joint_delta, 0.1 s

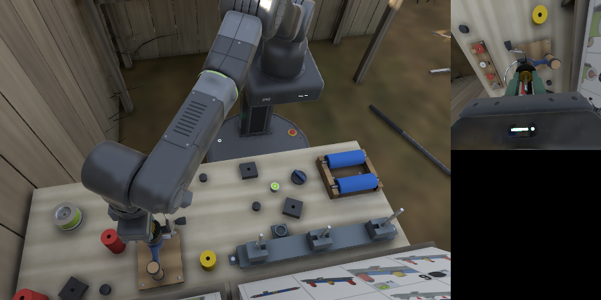R joints 32 63 31 -1 86 63, 631 -439 142, 0 -1 -100, 100 -8 0, 26. Torso joints 469. Camera 868 -321 750, -55 9 -83, 14 99 1

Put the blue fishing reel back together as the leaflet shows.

R500503496501504745489
